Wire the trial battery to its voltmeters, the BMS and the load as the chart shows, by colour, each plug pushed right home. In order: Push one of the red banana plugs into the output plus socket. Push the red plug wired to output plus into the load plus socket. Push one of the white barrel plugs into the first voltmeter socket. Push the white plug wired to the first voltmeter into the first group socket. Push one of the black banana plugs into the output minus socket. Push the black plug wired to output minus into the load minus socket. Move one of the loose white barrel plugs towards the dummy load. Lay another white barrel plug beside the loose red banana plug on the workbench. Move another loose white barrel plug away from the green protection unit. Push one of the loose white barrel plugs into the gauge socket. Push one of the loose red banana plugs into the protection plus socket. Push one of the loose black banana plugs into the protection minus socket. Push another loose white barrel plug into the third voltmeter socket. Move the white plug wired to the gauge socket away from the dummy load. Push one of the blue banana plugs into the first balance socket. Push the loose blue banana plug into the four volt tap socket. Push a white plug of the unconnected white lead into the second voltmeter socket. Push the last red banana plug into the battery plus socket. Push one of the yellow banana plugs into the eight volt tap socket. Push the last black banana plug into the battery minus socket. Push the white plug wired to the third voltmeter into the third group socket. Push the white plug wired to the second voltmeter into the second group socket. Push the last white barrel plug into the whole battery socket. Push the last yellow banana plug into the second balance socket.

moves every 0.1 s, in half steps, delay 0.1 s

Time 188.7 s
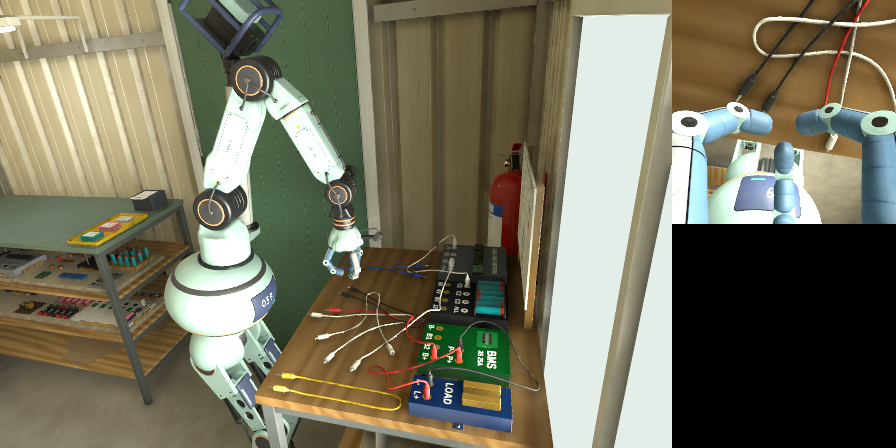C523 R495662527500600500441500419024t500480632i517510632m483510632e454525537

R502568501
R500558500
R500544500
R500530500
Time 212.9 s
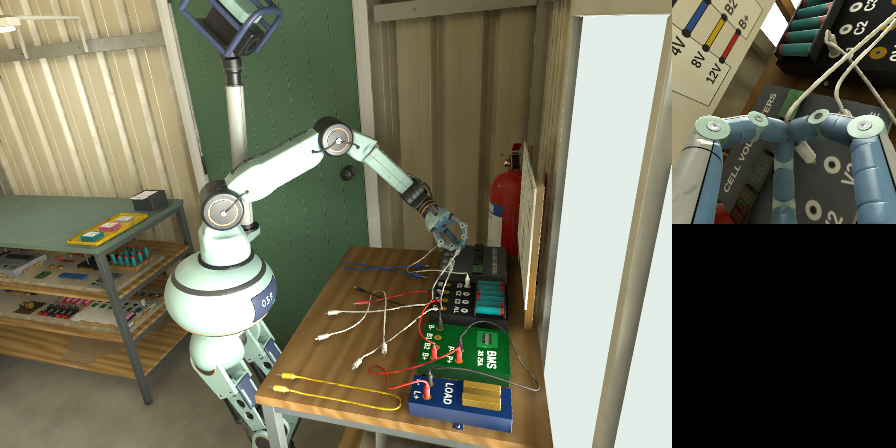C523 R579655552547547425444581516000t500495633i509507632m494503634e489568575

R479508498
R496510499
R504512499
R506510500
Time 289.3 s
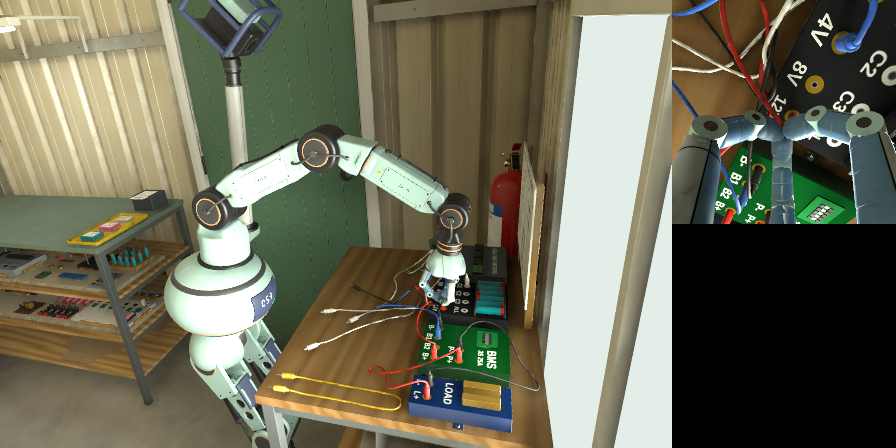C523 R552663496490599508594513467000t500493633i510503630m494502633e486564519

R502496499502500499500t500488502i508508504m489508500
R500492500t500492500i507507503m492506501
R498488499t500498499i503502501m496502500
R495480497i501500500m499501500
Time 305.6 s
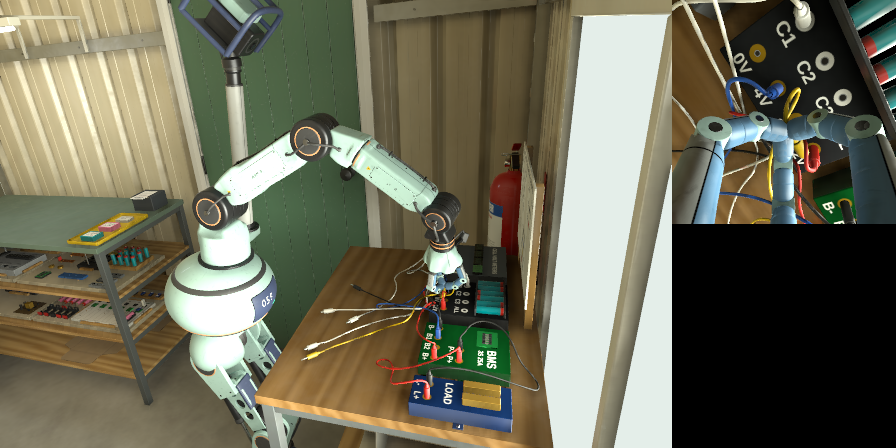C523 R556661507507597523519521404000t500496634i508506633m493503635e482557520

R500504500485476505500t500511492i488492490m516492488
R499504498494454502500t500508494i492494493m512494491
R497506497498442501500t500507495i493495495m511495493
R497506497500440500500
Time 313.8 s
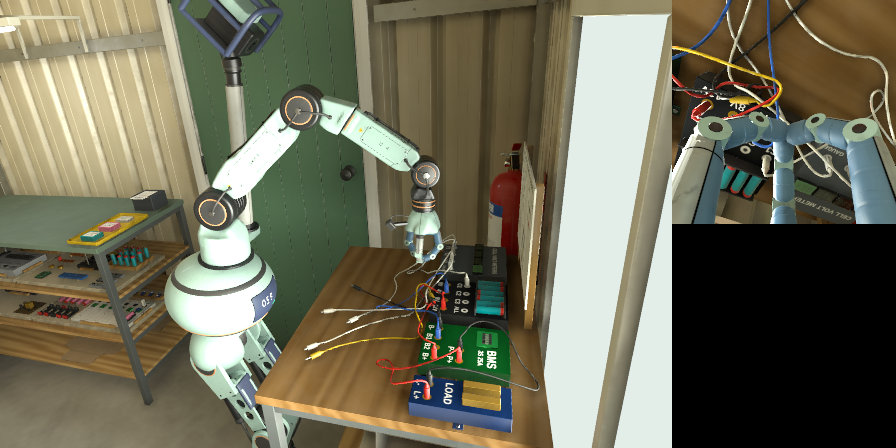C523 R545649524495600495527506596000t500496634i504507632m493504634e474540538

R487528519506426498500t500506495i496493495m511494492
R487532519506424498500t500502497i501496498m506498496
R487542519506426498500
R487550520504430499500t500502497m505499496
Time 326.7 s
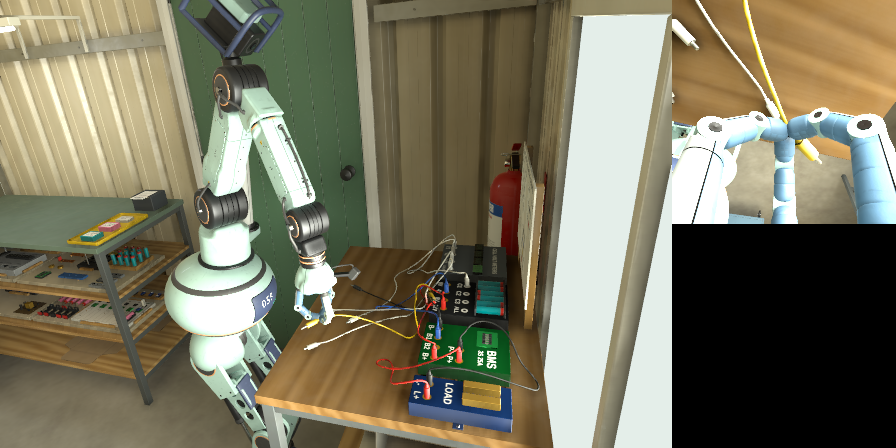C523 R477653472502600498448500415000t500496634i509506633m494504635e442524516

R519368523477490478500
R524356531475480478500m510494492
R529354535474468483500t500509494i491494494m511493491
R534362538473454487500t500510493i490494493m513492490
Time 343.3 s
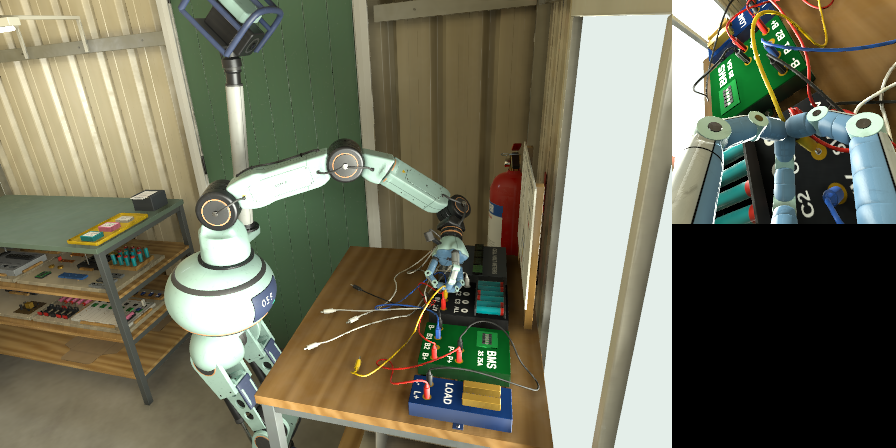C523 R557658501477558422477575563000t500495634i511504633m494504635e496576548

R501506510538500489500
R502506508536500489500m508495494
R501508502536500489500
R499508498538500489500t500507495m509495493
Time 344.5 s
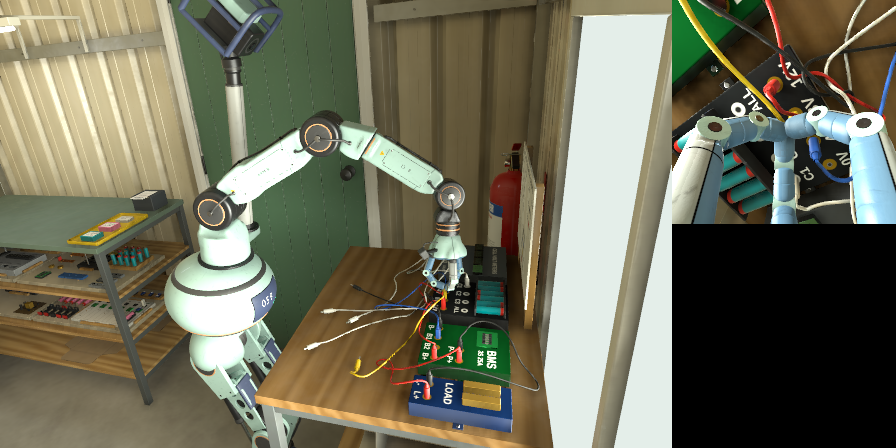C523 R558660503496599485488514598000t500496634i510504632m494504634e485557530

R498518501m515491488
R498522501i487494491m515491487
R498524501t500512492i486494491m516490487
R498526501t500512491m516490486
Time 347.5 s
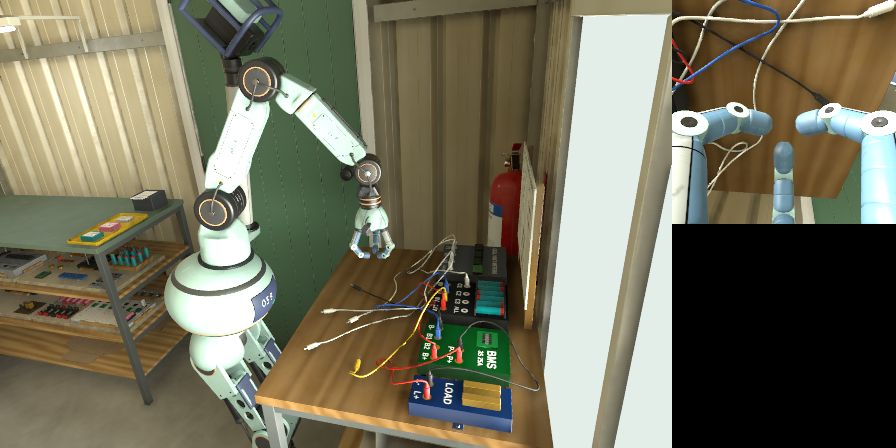C523 R509648534501600498420502560023t500480633i517510633m483510632e449521542

R475522516504478501500
R491512505502488501500
R498504501
hold
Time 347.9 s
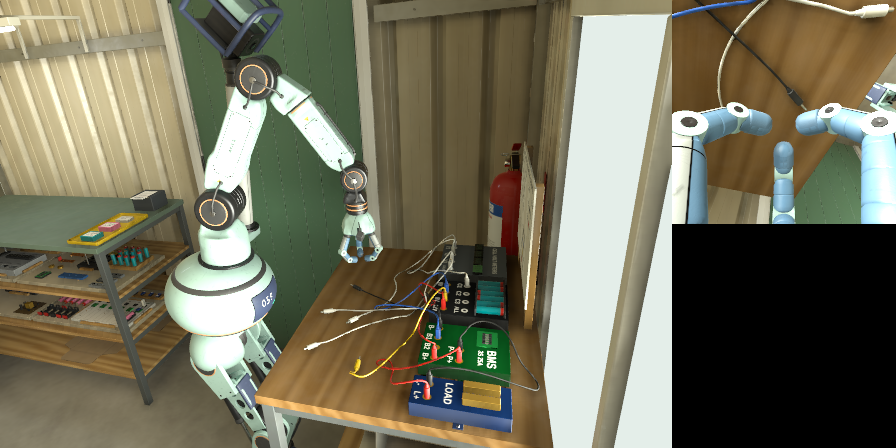C523 R504651537500600500412500547023t500480633i517510633m483510632e449521543

hold
R501520502
R502540501
R502560501
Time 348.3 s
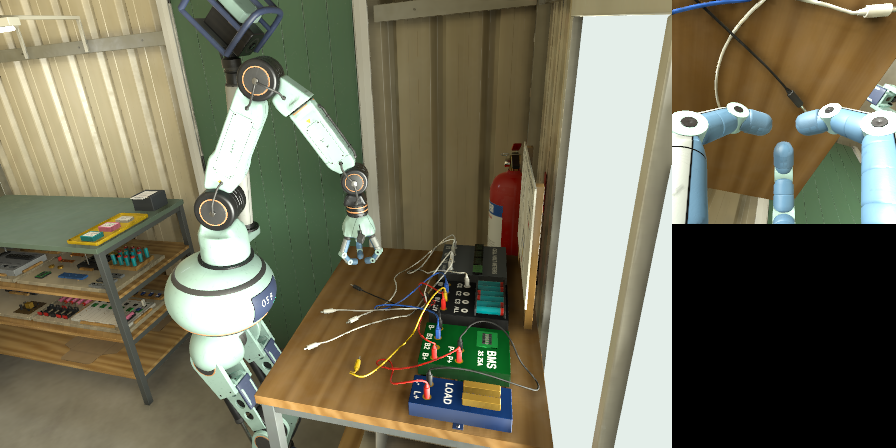C523 R504654538500600500412500547023t500480633i517510633m483510632e450522543

R503574503502498499500
R503574503
R502568501
R501556502
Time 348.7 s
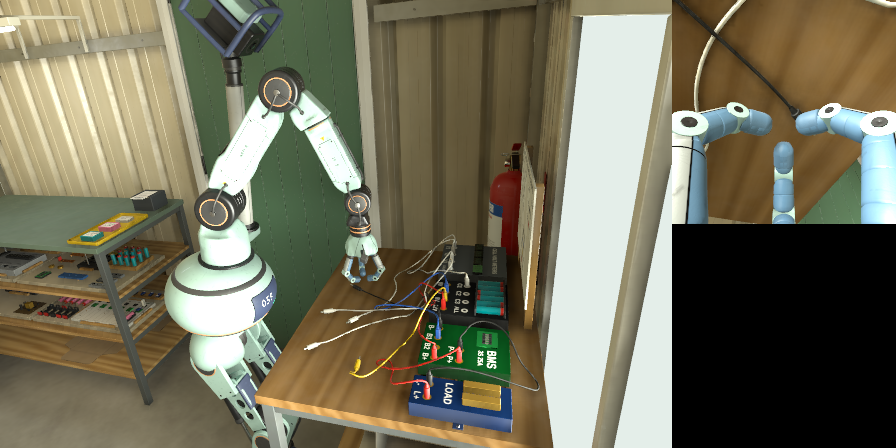C523 R505670538500600501411499546023t500480633i517510633m483510632e462529541

R500544500
R500530500
R500518500
hold
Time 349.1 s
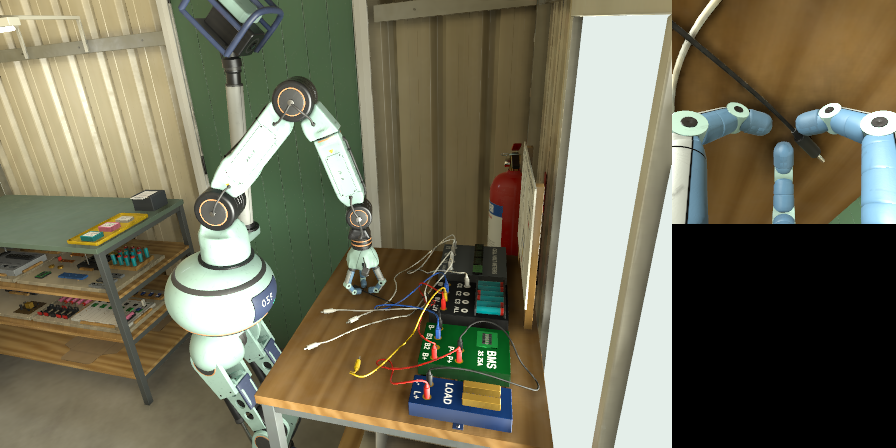C523 R505679538500600501411500547023t500480633i517510633m483510632e470536540

R500502500
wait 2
Rt500504500i496497500m504498500
hold
Rt500504500i496498500m504498500
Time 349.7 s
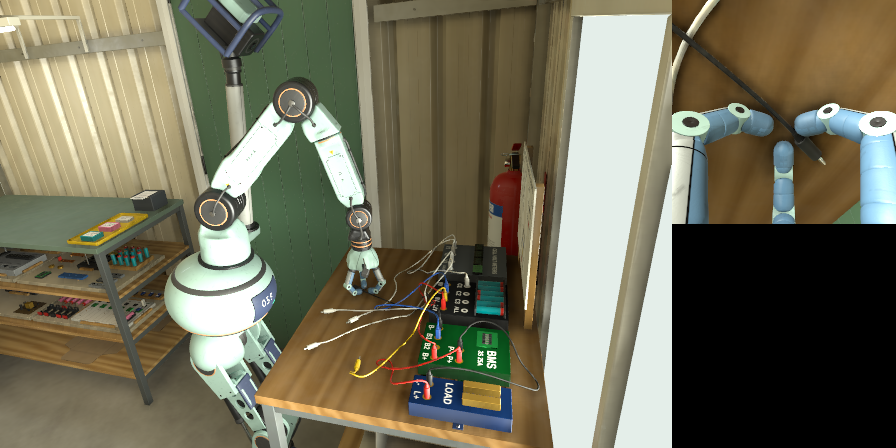C523 R505679538500600501411500547019t500482632i515509632m485509633e470536540

Rt500504500i496498500m504498500
Ri496498500m504498500
Rt500504500i496498500m504498500
Rt500504500i496498500m504498500
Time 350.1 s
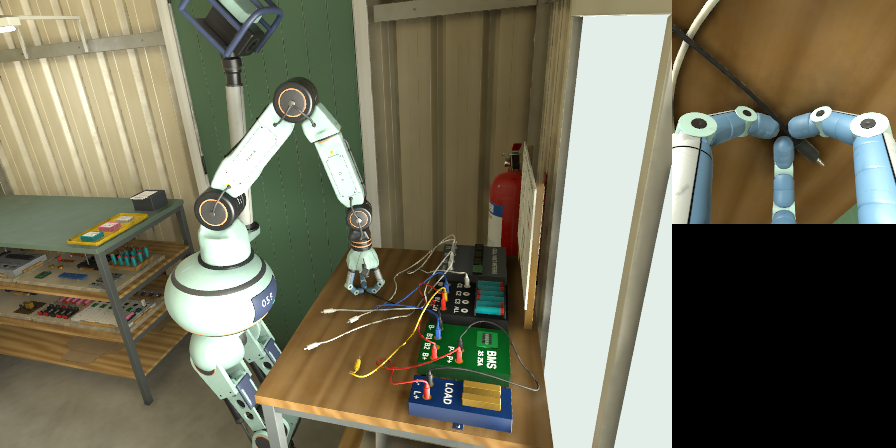C523 R505679538500600501411500547009t500487632i510506633m490506633e470536540

Rt500504500i501500500m504498500
Rt500504500i501500500m500501500
Rt500505500m499501500
Rt500505500
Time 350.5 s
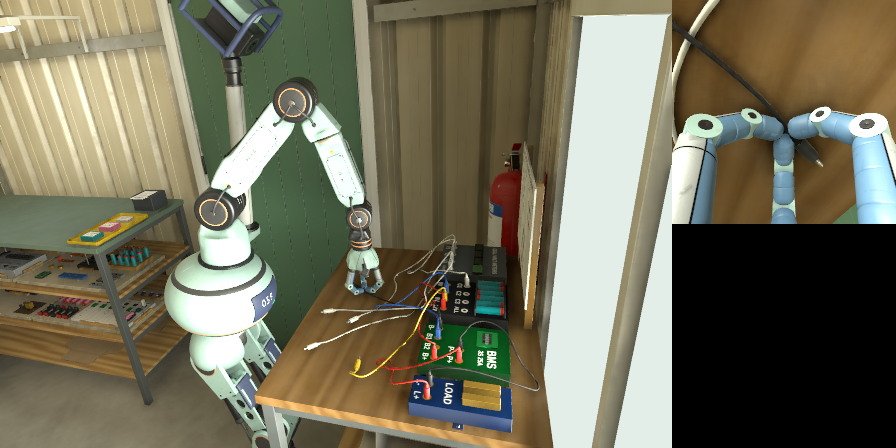C523 R505679538500600501411500547005t500491633i511507633m491505633e470536540

Rt500505500
Rt500505500
R498502501t500505500
Rt500502498i497497498m504498498
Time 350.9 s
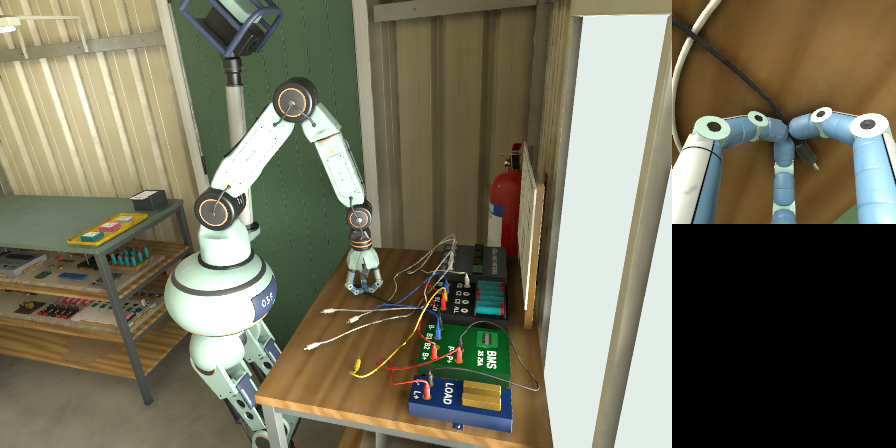C523 R505679538500600501411500547003t500496633i511508633m490506633e470536540

Rt500506495i491493494m509494494
Rt500509492i487491489m514492489
Rt500509493i488492491m511493491
R500498500t500505496i493494495m506496495
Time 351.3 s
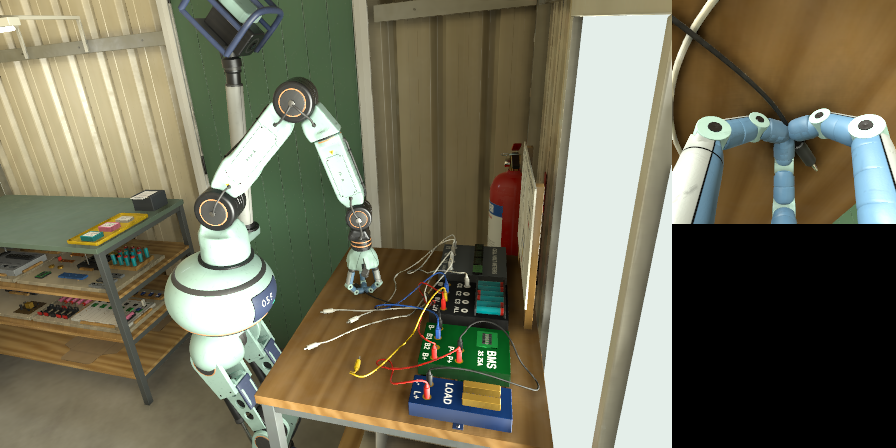C523 R505679538500600501411500547000t500497632i509507632m493504631e470536540

R500492500t500505497i494495496m506497496
R500484500t500504497m505497497
R500472500i494495496
R500460500
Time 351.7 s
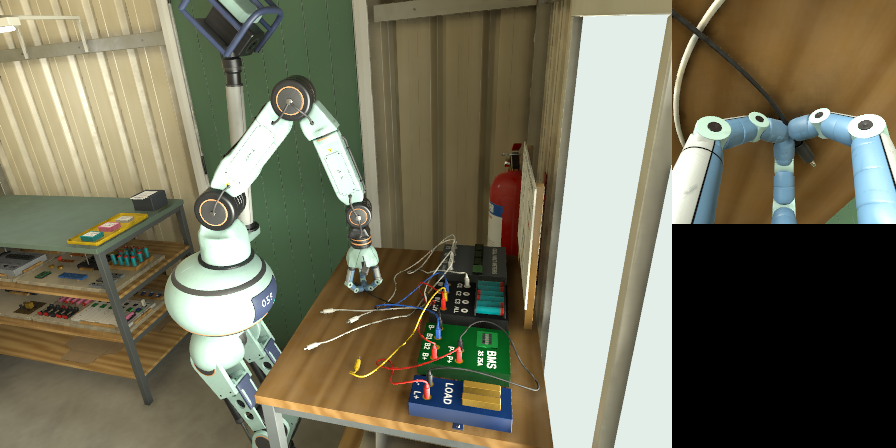C523 R505676538500600501411500547000t500496633i509507633m492504632e469535540

R500448500
R500442500
R500440500
R500446500
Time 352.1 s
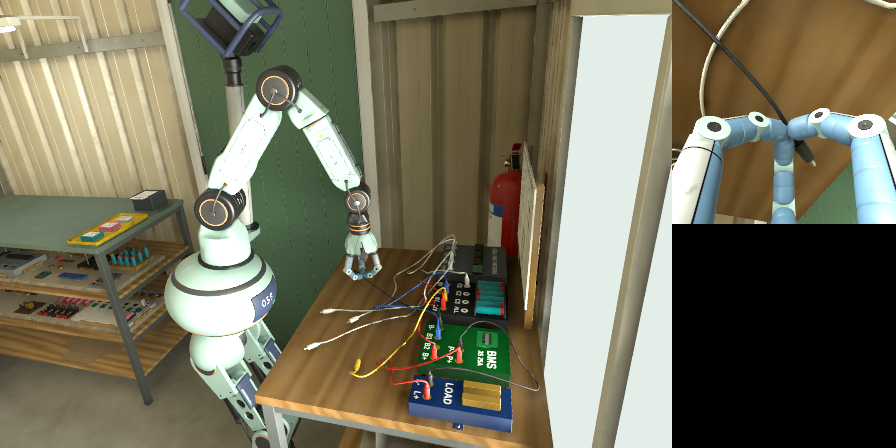C523 R505665538500600501411500547000t500496633i510507633m492504632e461528541

R500460500
R500474500
hold
hold
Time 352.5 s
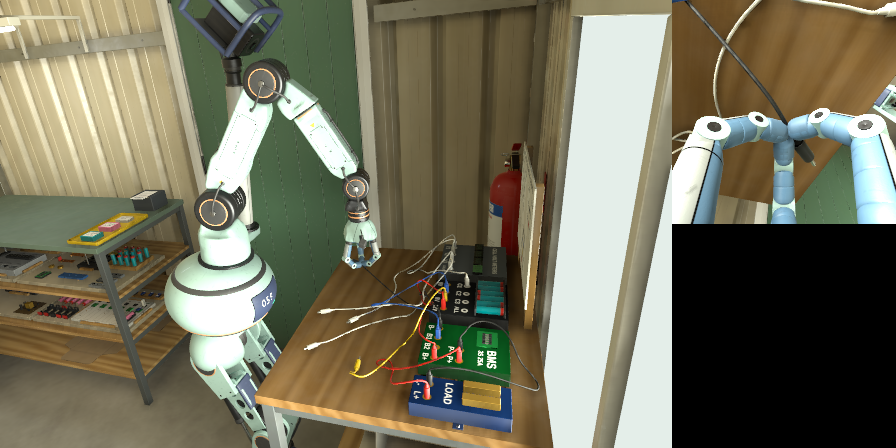C523 R505657538500600501411500547000t500496633i510507633m492504632e453523542

hold
hold
R502494499500512500500
R504488499502526501500
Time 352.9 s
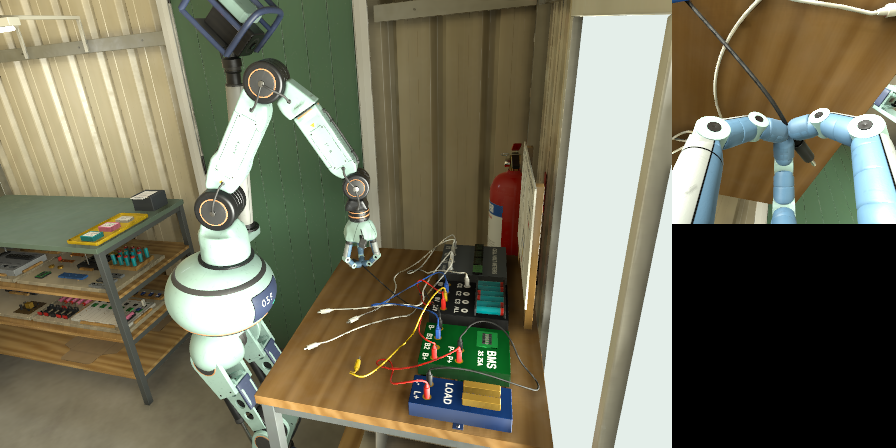C523 R505656538500600501413500550000t500496633i510507633m492504632e453523542

R506484500505542503500
R512480499507556502500
R516480499509564503500t500506496i493495495m506497496
R518482499512564505500i492494494m507496495
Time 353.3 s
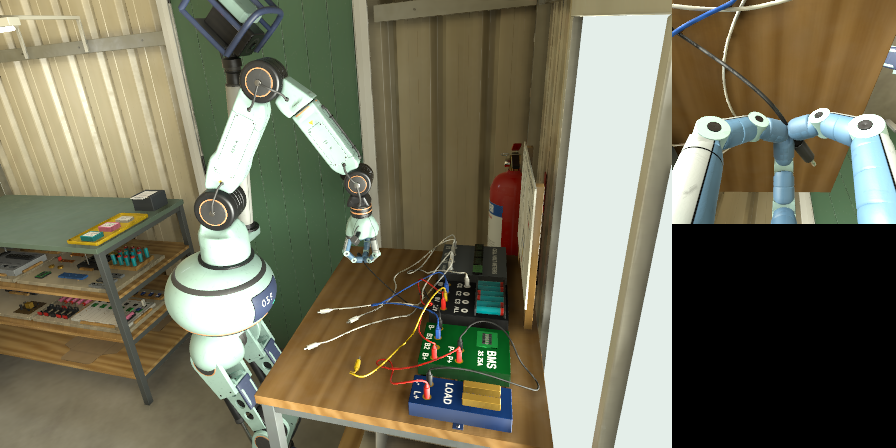C523 R507652538500600506439495579000t500496633i510507633m492504632e452523541

R522484498510564505500t500508495i491493493m509495494
R522486498511564507500t500509493i489493491m510494492
R522488498513564509500t500509493i488492490m511494491
R524488497513564509500t500510492i487491489m512493490
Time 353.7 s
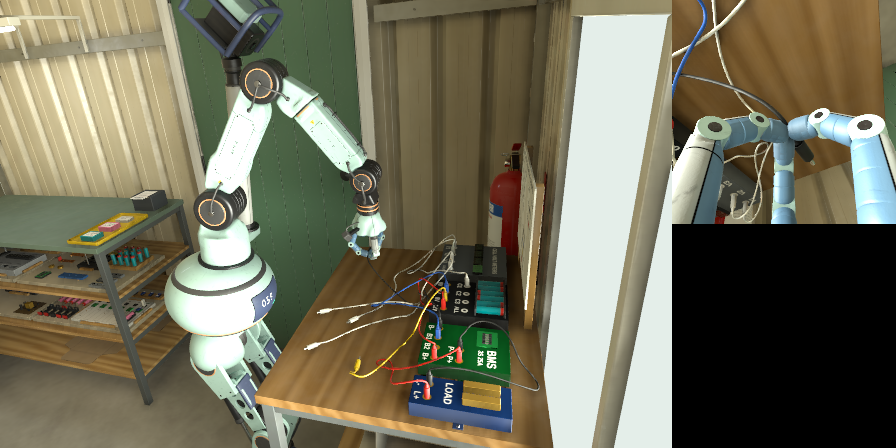C523 R512649538500599514478486597000t500496632i509507633m493504632e453523540

R527490498513562509500
R527490498514562511500
R528490496514562513500
R529492498517560514500
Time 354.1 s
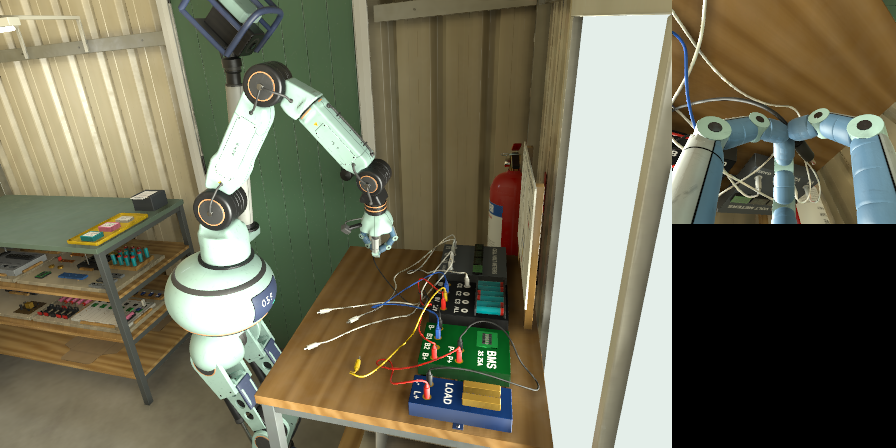C523 R518646538502597525533476591000t500497632i509506632m493504632e456526537

R529494498517560516500
R529492498517562516500
R528492496518560518500
R530494495518558520500
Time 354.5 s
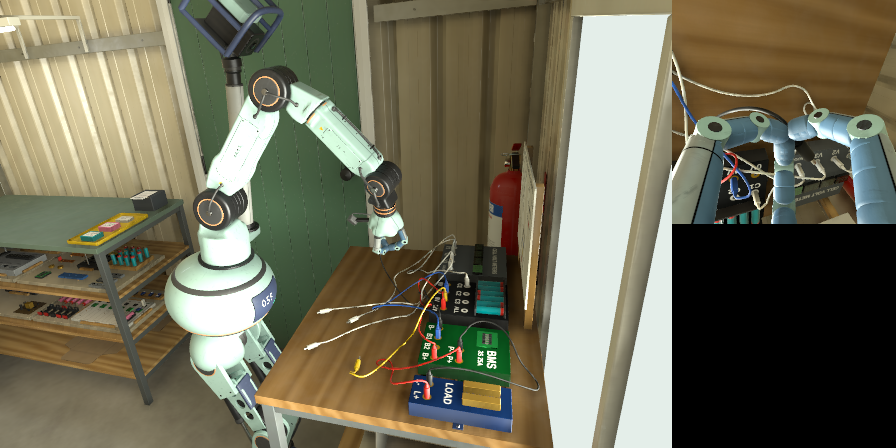C523 R525645537504593537573472562000t500497632i509506632m493504632e459529533

R532496497520558519500
R532496497521558521500
R530496497521556523500
R532498497524556524500
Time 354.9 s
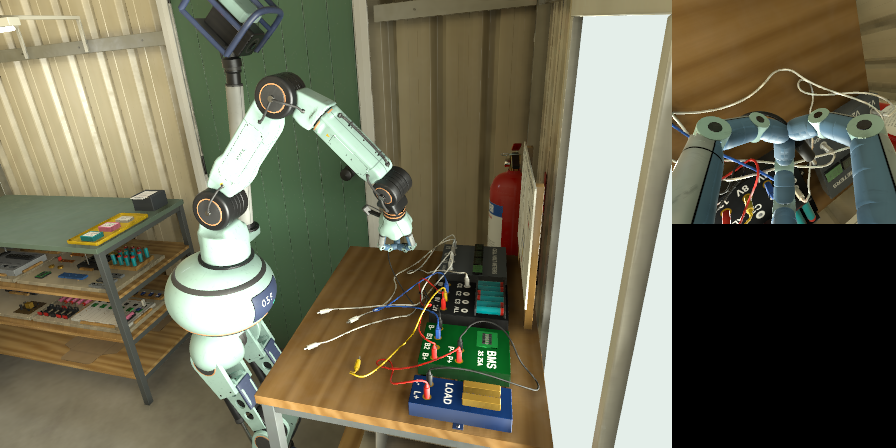C523 R532644537508587548596480520000t500497632i509506632m493505632e464533529

R534500494526556526500
R534500496527554528500
R534500496527552528500
R534500496527552529500
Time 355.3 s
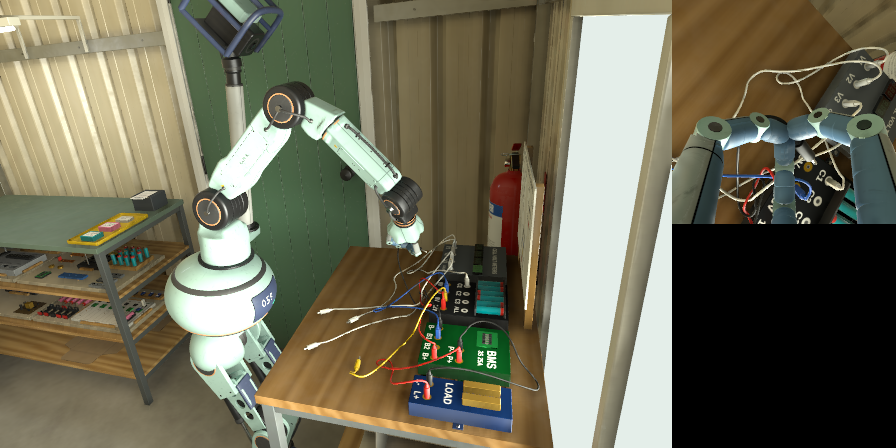C523 R539643537513578561597502477000t500497632i509506632m493505632e469539524

R534502496528550531500
R536504496530548531500
R538506495530546533500
R538508495533546534500
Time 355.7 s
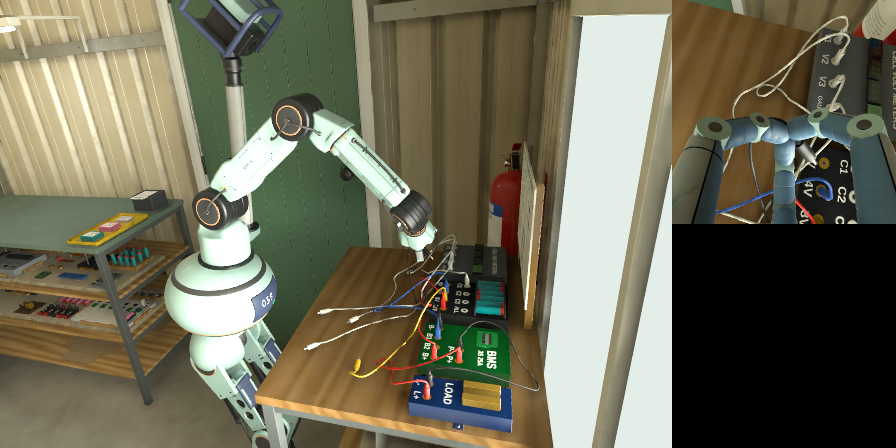C523 R546643536518569570582529450000t500497632i509506632m493505632e473544521

R538512495533544534500
R538514495534542536500
R538516495535538533500
R538520495532532530500
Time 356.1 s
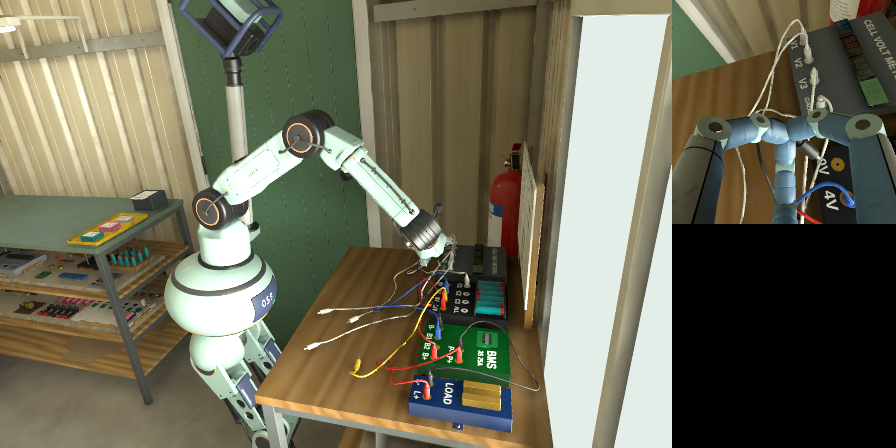C523 R555646535525556579551561440000t500497632i509505632m493505632e478554516

R536526494523522520500
R532530495512512511500
R522526496t500509494i488494492m510493492
R512518499t500506496i492496495m506495495
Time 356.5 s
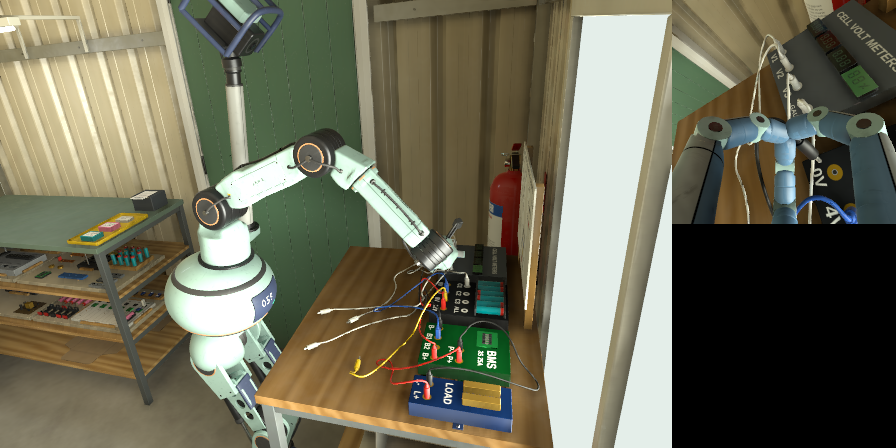C523 R563652534529548583533576444000t500497633i510505632m493505632e484566512

R506510498501500498500t500505497i493497496m505496496
hold
hold
hold
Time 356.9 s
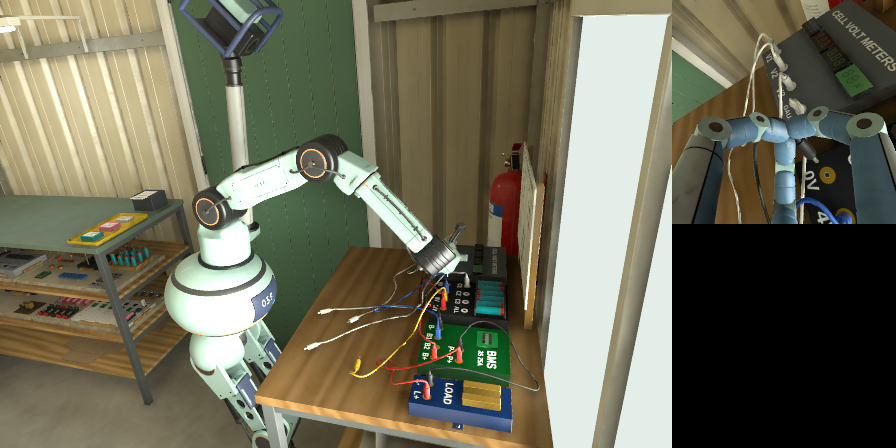C523 R564653534529548583534576444000t500497633i510505633m493505632e485568512

hold
R498508486
R497516476
R499516482
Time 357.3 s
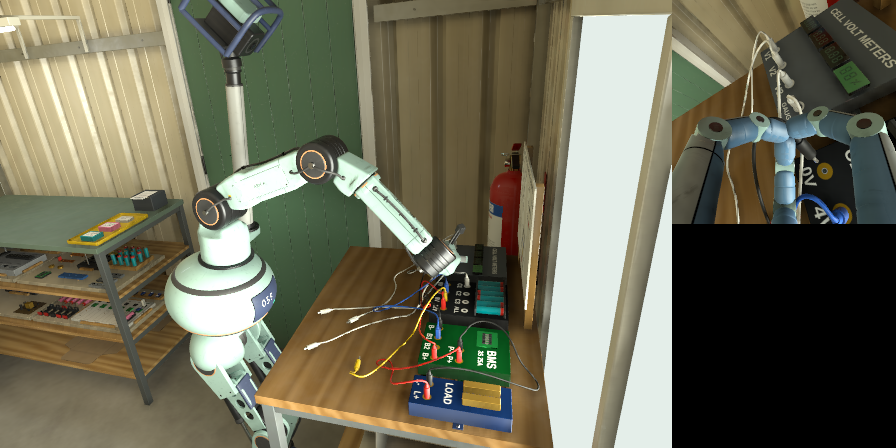C523 R563655531529548583534576444000t500497633i510505633m493505632e485570510

R500512494
R499512502
R499510504
R499510502
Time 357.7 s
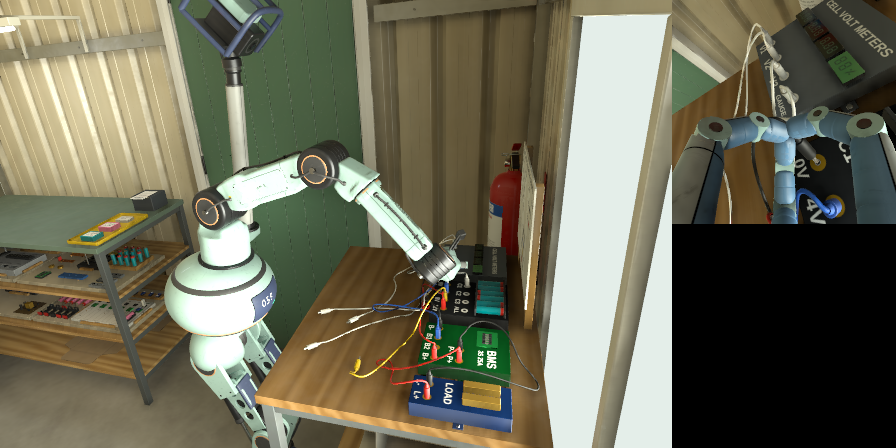C523 R563657531529548583534576444000t500497633i510505633m493505632e485572510

R498508501
R499504496498500501500
R499500490494500502500
R499498488483500507500
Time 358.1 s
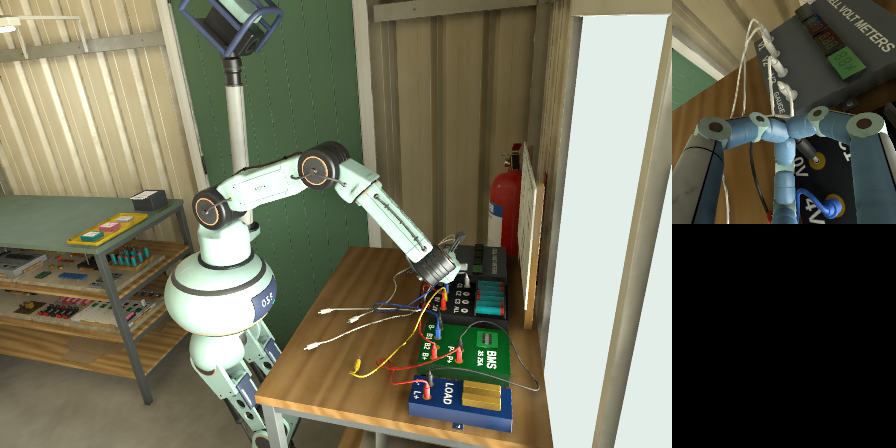C523 R563658530529549582533575443000t500496633i510505633m493505632e485572510

R499500488472500510500t500506495m507495495
R500504492468500512500t500505496m506496496
R500504492466500512500t500506496i492497495
R500504494464500513500t500507495i490496494m508495495
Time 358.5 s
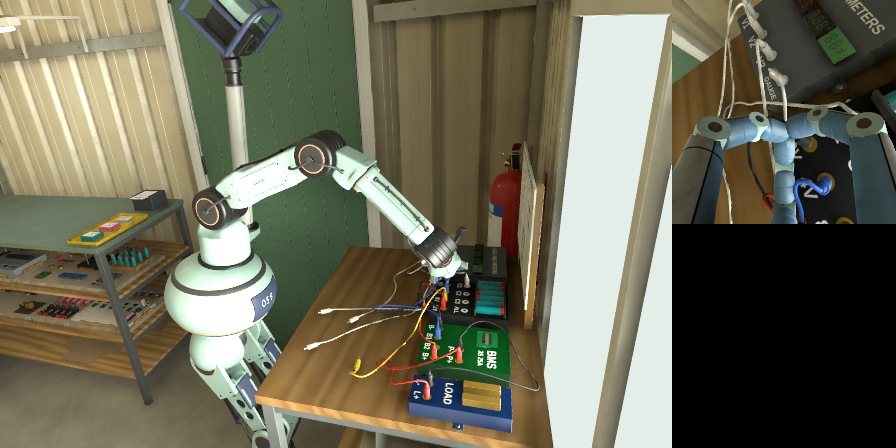C523 R562659528525566571528565429000t500496633i510504633m493505632e484566513

R499506498465500515500t500508494i489495492m509494493
R501506502465498515500t500509493i488495491m510494492
R502506501464498513500t500510493i487494491m511493491
R503506503464500513500t500511492i486493490m512493490
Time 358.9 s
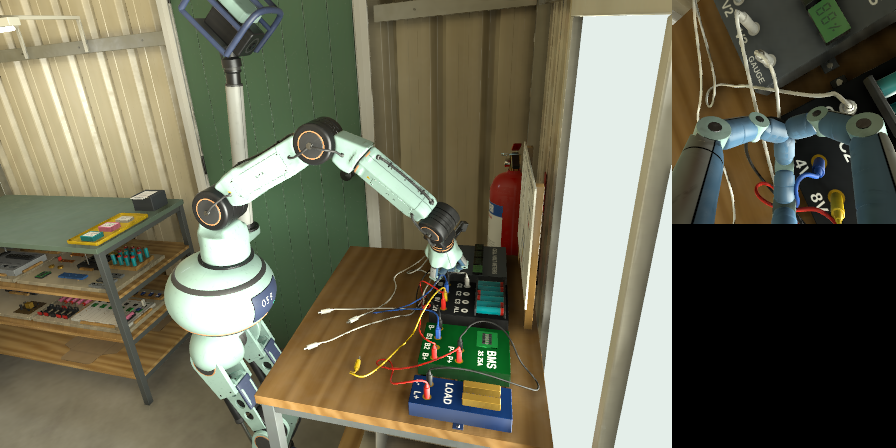C523 R562660527518584551523547415000t500496633i510504632m493504632e483559520

R501504504466500512500t500508494i490495493m509495493
R501504504466500512500t500507495i491496494m507495494
R502504501466500512500t500508495i490495493m508495493
R503504503468500512500t500509494i488495492m510494492
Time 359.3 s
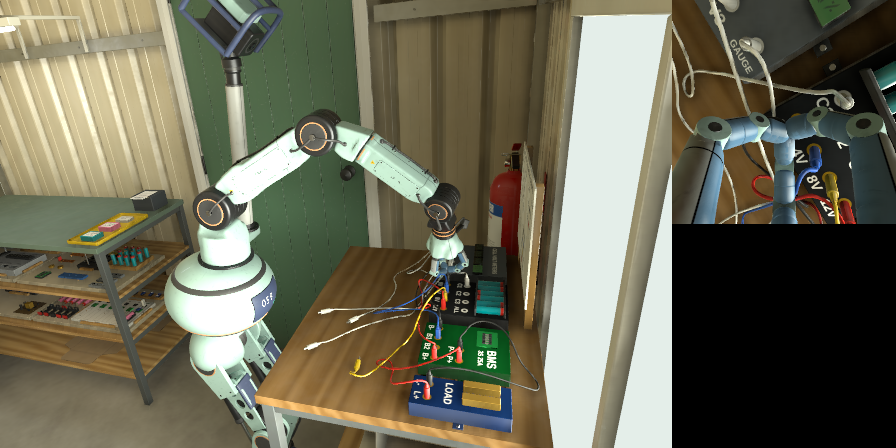C523 R562660527510596528520525405000t500496633i510504632m493504632e484556527

R502506501474500510500t500510493i487494491m511493491
R500510500485500506500t500510492i486493489m512492489
R499514498
R499516498i486493490m512492490
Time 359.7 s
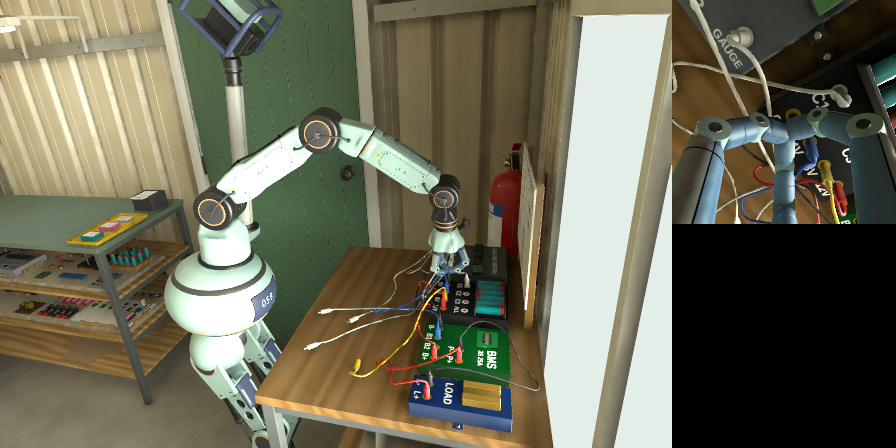C523 R563661526505599513519512402000t500497632i510505632m493504632e485556533

R500516500
R500520500
R500522500
R499524498t500509494i488494492m510494492
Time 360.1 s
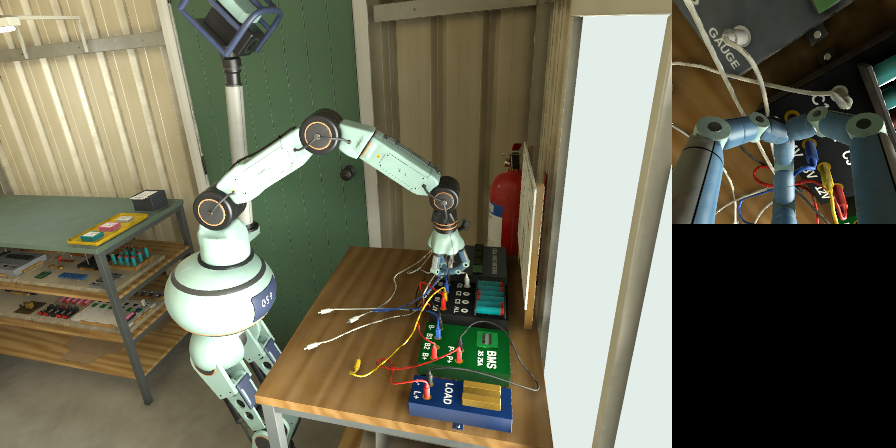C523 R563662526505599513519511402000t500496632i510504631m493504631e486557533

R499524498m511494492
Rt500510494i487494492
Ri487494491m512494491
Rt500511493i486493491m512493491
R499518498
Rt500510494
R499512498t500504496i491496494m507496494
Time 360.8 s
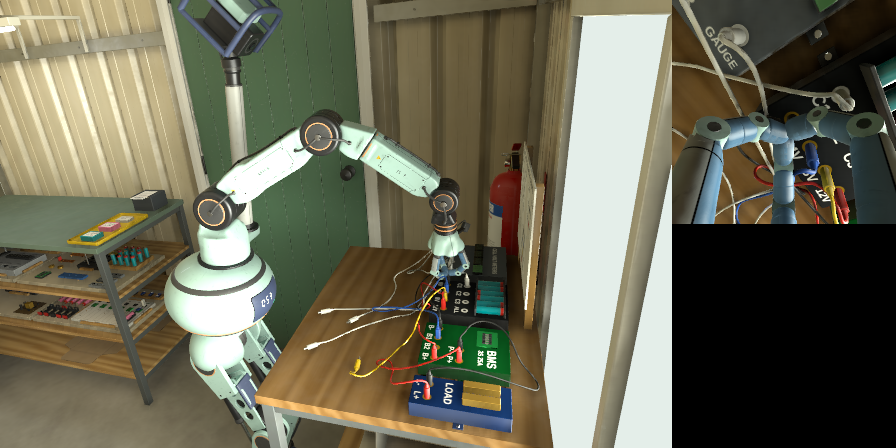C523 R563663526506599512519511402000t500496631i510504631m493504631e486557533

R500508500t500493500i500502499m498502499
R500502500t500485502i507505501m491506501
R500498500t500484503i507507502m490507502
R500496500t500486502i507507504m490507503
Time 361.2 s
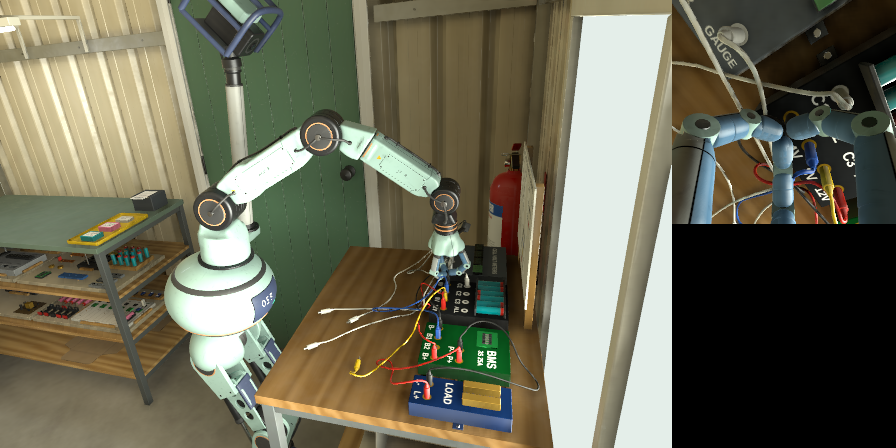C523 R563663526505599513519511402011t500487632i513506631m488506631e486557533

R500490500t500491501i503503502m493505502
R496478501m495504501
R488466501499500498500
R464450498498504499500t500499500i500499499m499502500
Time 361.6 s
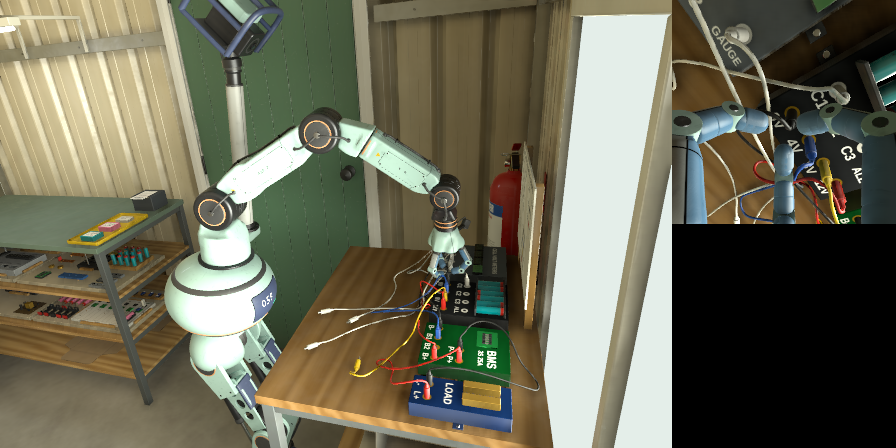C523 R562658526506599513519511402030t500476633i518511633m479512633e484553533

R436440494499512502500t500503500m502499500
R412446491499522504500t500504500m503498500
R397462489498530507500
R390474489496534507500t500502499m502498499
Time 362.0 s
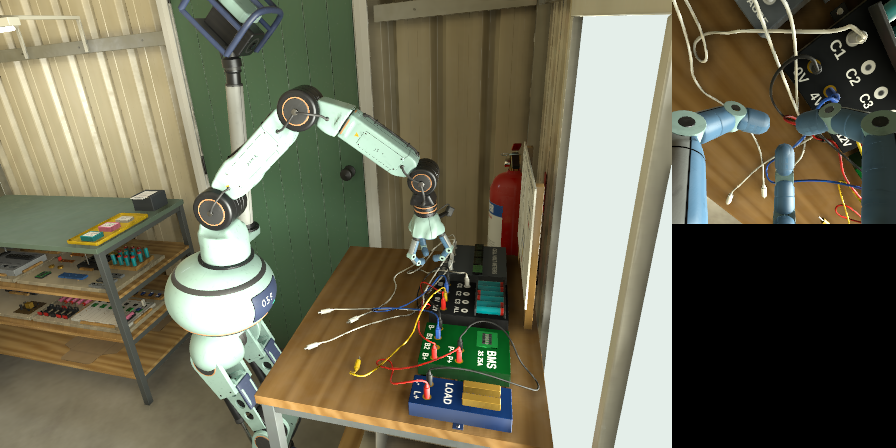C523 R544647524506599510503510401026t500479633i517510632m481511633e469537534

R390482489497536509500
R386490488497538509500t500501500m501499500
R388496487496540507500
R386500488495542506500
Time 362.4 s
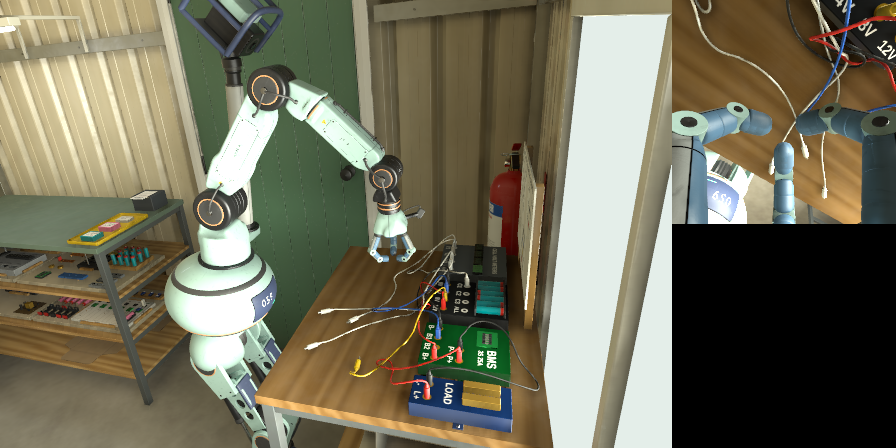C523 R519644521504600507474507404024t500480633i517510632m483510633e454525535

R386504488495542506500
R388510489495544506500
R390514489495546506500
R401518490495546506500
